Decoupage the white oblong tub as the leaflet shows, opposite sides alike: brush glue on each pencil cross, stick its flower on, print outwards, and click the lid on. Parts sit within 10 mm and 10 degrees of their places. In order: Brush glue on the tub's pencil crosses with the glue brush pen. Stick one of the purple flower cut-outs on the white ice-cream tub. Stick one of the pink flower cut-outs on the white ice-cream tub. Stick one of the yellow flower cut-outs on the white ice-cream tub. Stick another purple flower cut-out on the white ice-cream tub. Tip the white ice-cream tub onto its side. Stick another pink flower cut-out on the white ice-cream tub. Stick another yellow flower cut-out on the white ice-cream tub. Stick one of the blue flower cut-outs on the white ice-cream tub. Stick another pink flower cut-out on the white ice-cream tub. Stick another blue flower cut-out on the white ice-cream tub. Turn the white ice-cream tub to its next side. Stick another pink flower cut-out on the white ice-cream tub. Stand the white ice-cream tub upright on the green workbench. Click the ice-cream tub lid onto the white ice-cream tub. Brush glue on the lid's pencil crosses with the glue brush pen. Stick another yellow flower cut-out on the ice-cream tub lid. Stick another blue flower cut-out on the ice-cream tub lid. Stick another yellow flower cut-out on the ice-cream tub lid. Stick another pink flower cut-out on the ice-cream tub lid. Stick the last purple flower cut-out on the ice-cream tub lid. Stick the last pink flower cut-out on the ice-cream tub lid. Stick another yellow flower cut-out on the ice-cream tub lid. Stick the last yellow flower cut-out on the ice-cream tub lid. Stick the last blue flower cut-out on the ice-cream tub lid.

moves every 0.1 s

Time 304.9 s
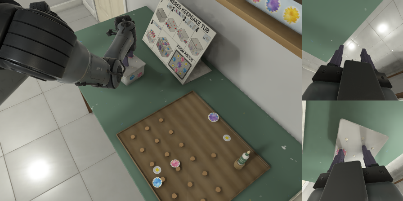C554 R472711467500600500470500405058e465639380 L386696471500600501457501410055e336650406

R517481491495513501500
R532484483492520501500
R546494475491523502500
R554502471491524502500
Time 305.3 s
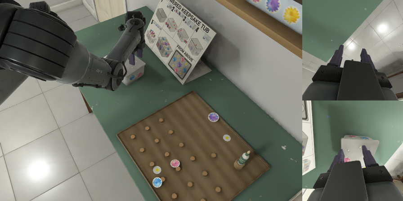C554 R485704460496599490445490417058e467639378 L386696471500600501457501410055e336650406

R556504470491524501500
R556503470491524501500
R555503469491524502500
R554504468491524502500
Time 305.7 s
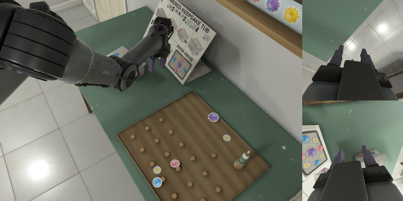C554 R507706448489598481422479441058e478637378 L386696471500600501457501410055e336650406

R552504467491525501500
R551505465493527499500
R550506464496530496500
R549507462500534493500
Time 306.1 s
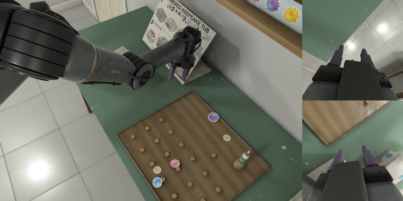C554 R534708430478595478404475486058e490633375 L386696471500600501457501410055e336650406

R548508460502537490500
R547509458502538488500
R544509457503538488500e501515470
R544509456503538487500e499513472
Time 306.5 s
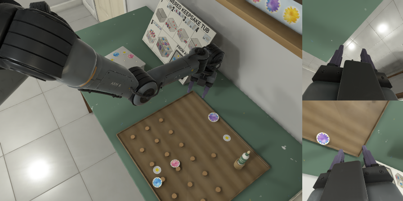C554 R555712412485599493410490542058e492639363 L386696471500600501457501410055e336650406

R543510455503539487500e499508481
R537512463503533489500e501503491
R526518474502523493500e504498500
R515516485500513496500e505496505
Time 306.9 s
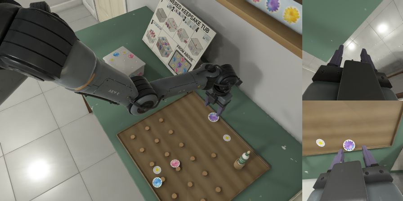C554 R570717396498600500438498578058e493640358 L386696471500600501457501410055e336650406

R505508495e502498503
R500502500500500499500e499500501
hold
hold
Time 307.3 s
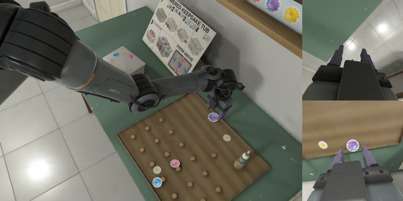C554 R572720393501600501444500583058e493640359 L386696471500600501457501410055e336650406

R500513502
R500525502499499500500
R500524501
R501516500
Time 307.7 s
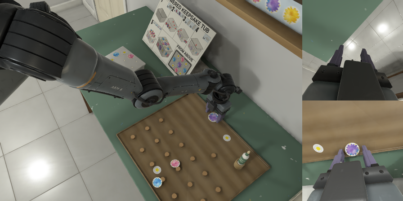C554 R572727394500600500443500582058e497636361 L386696471500600501457501410055e336650406

R500508500
hold
hold
R500501500
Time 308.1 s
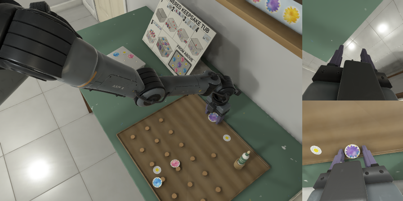C554 R572730394501600500443500582058e498636362 L386696471500600501457501410055e336650406

hold
hold
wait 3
R501500499
hold
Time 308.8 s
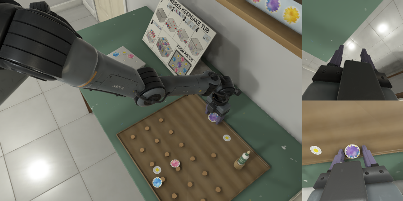C554 R572730394501600500443500582058e498635362 L386696471500600501457501410055e336650406

hold
hold
R499500500500500500486
hold
R500500500
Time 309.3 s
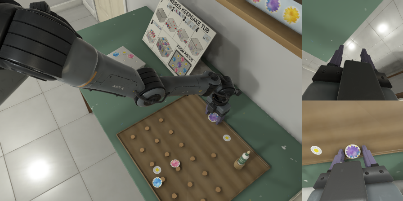C554 R572730394501600500443500582058e498636362 L386696471500600501457501410055e336650406

hold
hold
hold
R500490500
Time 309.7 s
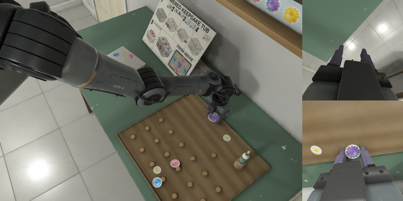C554 R572730394501600500443500582047e498635362 L386696471500600501457501410055e336650406

R497479501500498500500
R485476509499489498500
R471477518497479497500
R457482526496469496500e467522479
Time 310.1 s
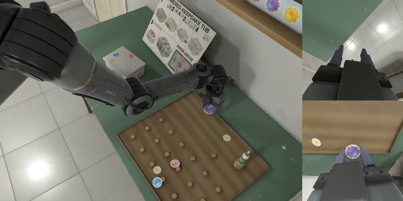C554 R564719399505600498426505567047e488643358 L386696471500600501457501410055e336650407

R451487531495463495500e469520475
R447491533494461495500
R446490535495460495500
R447490535495460495500
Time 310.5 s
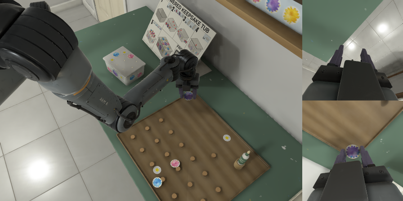C554 R541714414516599496402516513047e477650348 L386696471500600501457501410055e336650406

R447490534495460494500
R448489536495459494500
R448489537494459496500
R447489538495459500500
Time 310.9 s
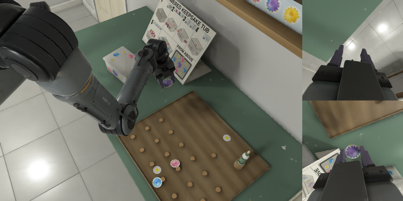C554 R520710428524597499411522460047e477651344 L386696471500600501457501410055e336650406

R447489538495457504500
R446489538494457506500
R447488539495457506500
R448488539495457507500
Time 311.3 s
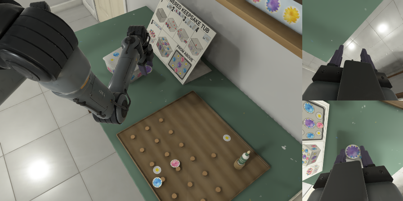C554 R494704447514599505462510408047e470650353 L386696471500600501457501410055e336650406

R448489538494458507500
R449488538494458506500
R451489536495460506500
R460496529496467505500
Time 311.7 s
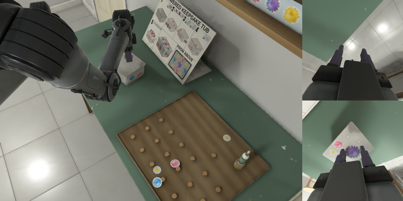C554 R472699464502600502523501403047e462644371 L386696471500600501457501410055e336650406

R471503520497476503500
R485504510499487502500e499490516
Re501496506
hold
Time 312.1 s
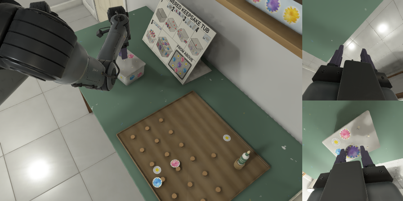C554 R466700468500600500539500408047e461640379 L386696471500600501457501410055e336650406

R500500499
R500502500
R501513502
R502524502
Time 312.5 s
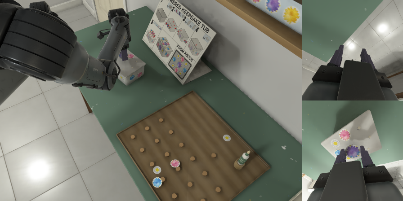C554 R466704468500600500539500408047e461640379 L386696471500600501457501410055e336650406

R502524501
R501517500
R500508500
hold
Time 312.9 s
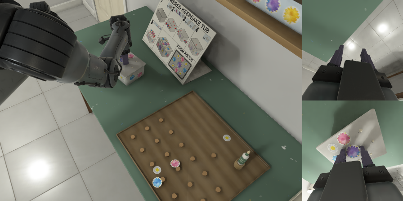C554 R466711468500600500539500408047e463639380 L386696471500600501457501410055e336650406

hold
R501500500500500500508
hold
R500500500
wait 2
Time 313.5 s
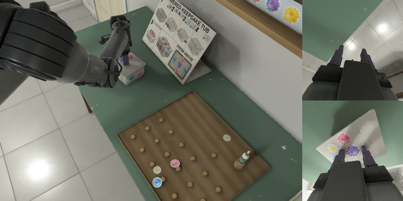C554 R467711468500600500539500408055e463639380 L386696471500600501457501410055e336650406

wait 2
R500498500
R501496498
R506497486
R510501474
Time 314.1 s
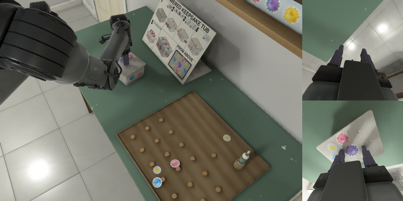C554 R467709467500600501539501408055e462641377 L386696471500600501457501410055e336650406

R508505479
R503506493
R500503502
hold
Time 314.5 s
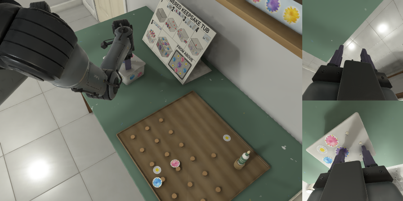C554 R470711461500600501539501408055e463644372 L386696471500600501457501410055e336650406

R499498498
R500492497
R505485489501497498500
R512482478502493497500
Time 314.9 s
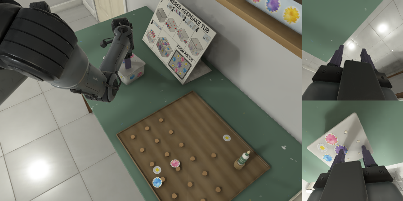C554 R470708460500600501539501408055e462645369 L386696471500600501457501410055e336650406

R520491462503492496500
R525500451503491495500
R527505445503491495500
R527506445503491496500
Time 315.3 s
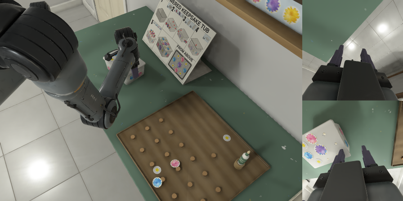C554 R479705442507600506551502414055e462653348 L386696471500600500457501410055e336650406

R527505445503491496500
R527505446503491495500
R527505446503490495500
R527505446504490496500e502495448
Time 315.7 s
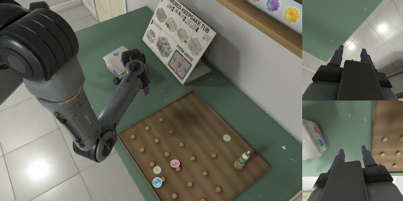C554 R493707414513598514565503424055e461654323 L386696471500600500457501410055e336650406

R526505446504490495500e508490446
R527505446504490495500e513484442
R526506446503489495500
R526505446502487496500
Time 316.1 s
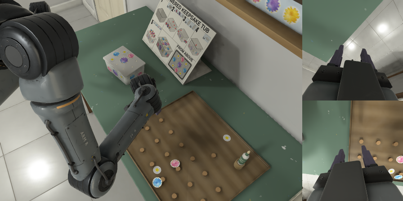C554 R504710390517596522577501436055e466647297 L386696471500600501457501410055e336650406

R525506446498482498500e519475459
R523507444493477501500e525477472
R523507443490473503500
R523507442488470503500
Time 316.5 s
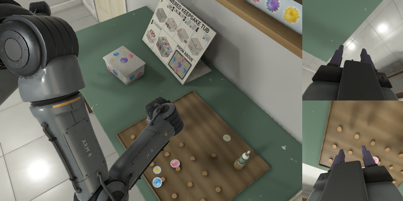C554 R515712365509598519594498466055e477635282 L386696471500600501457501410055e336650407

R522509442486468503500
R521510445486468503500
R517514459490475502500
R510518473494484501500
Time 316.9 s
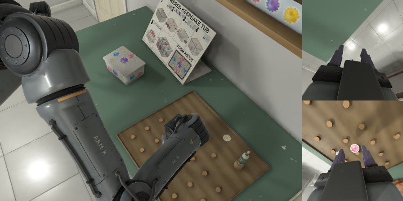C554 R524717342500600503599499511055e491624277 L386696471500600501457501410055e336650406

R503513487497493501500
R501504496
hold
hold
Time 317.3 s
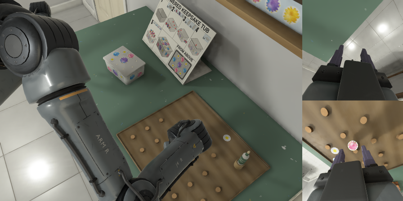C554 R525720338499600500598501517055e492624277 L386696471500600501457501410055e336650407

hold
hold
hold
R500500501
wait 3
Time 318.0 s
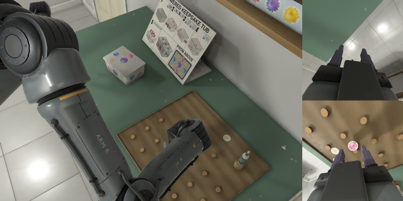C554 R525720339500600500598500517055e492624278 L386696471500600501457501410055e336650406

R500504500497493499493
R499508501495486498500
R500509502495484497500
R500509500495485497500
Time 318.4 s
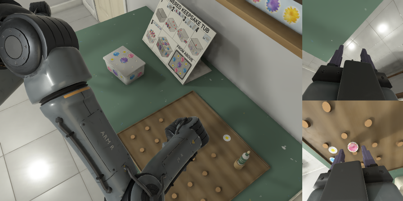C554 R525723339503600494594499534051e495624280 L386696471500600501457501410055e336650407

R500510500495487498500
R501511501496489499500
R501512500498494499500
R500511499
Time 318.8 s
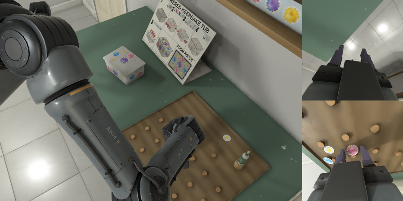C554 R525727339506599490588500548048e498624283 L386696471500600501457501410055e336650407

R499507498500500500500
hold
hold
hold
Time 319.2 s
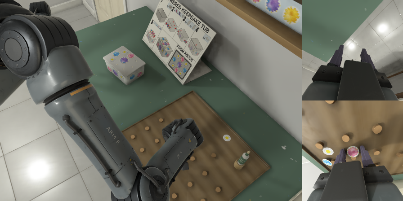C554 R525730339506599489588500548048e497625283 L386696471500600501457501410055e336650407

R500500500500500500486
hold
hold
hold
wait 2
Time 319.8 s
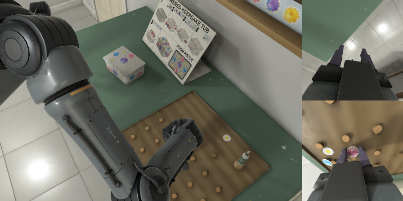C554 R525730339506599489588500548037e497625283 L386696471500600501457501410055e336650406

R499490501
R498480505501501500500
R494476516503504498500
R489476531506509496500
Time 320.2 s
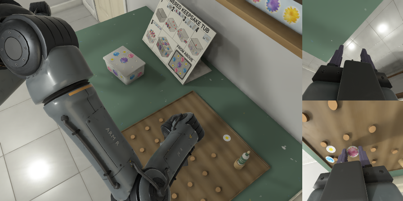C554 R524722342508599492589497546037e497624282 L386696471500600501457501410055e336650406

R483481546509514494500
R480486555511517492500e478524512
R479488558512518492500e475526514
R478489558513518492500
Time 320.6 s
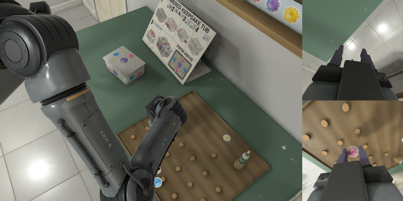C554 R517716362517599503595483525037e489633287 L386696471500600501457501410055e336650406

R477488557512516492500
R475488555510516493500
R473489554508522497500
R472490552507528502500
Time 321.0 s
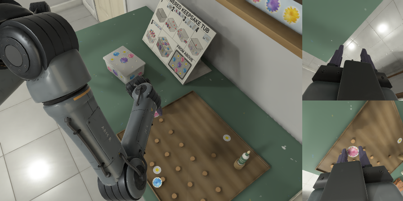C554 R506711387529595512596471494037e484641298 L386696471500600501457501410055e336650406

R469491551505533505500
R467490550503535507500
R467490550503535508500
R467491550503534508500
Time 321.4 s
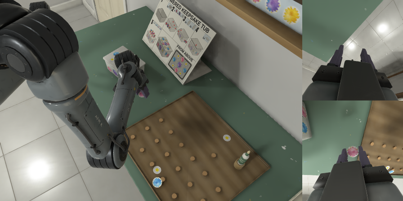C554 R490706413524597503578483440037e471652322 L386696471500600501457501410055e336650406

R466491550503533507500
R466491550503532507500
R466491551504532507500
R465491551504531507500
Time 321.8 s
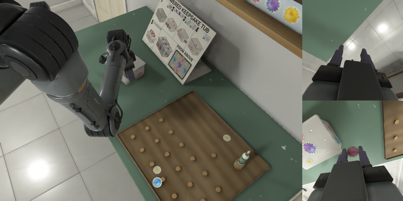C554 R477702433514599498545492411037e464653346 L386696471500600501457501410055e336650406

R465491551503531507500
R467492549503530507500
R473498540503525505500
R480504528502518504500
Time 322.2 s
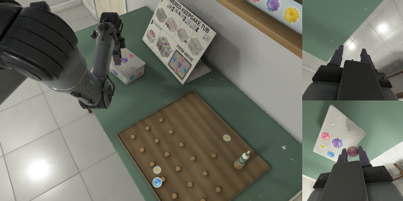C554 R462699455503600498500498400037e457647367 L386696471500600501457501410055e336650406

R490505514502509502500
hold
R501500499500500500500
hold
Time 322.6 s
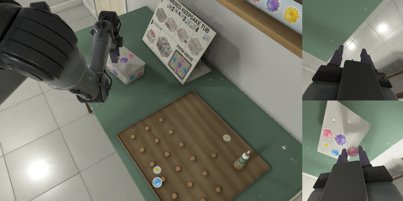C554 R458700460500600500487500401037e455645370 L386696471500600501457501410055e336650406

R500502501
R500513502
R500524502
R500523502
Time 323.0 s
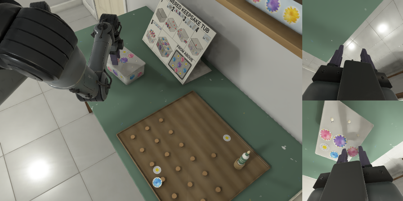C554 R458706461500600499487499401037e455645371 L386696471500600501457501410055e336650406

R500516501
R501508500
hold
R500500500
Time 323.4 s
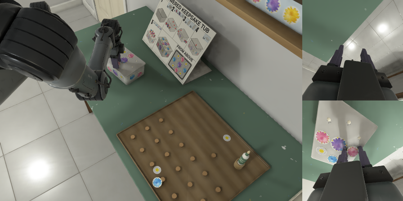C554 R458710461500600500487500401037e454644371 L386696471500600501457501410055e336650406

hold
R500500500500500500514
R500500500500500500508
hold
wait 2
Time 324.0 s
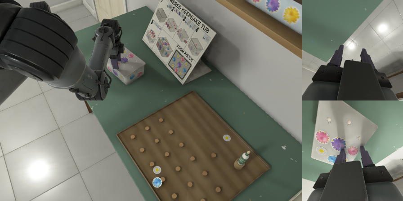C554 R458710461500600500487500401045e454644371 L386696471500600501457501410055e336650406

R500498500
R500497498
R498498487
R497500476
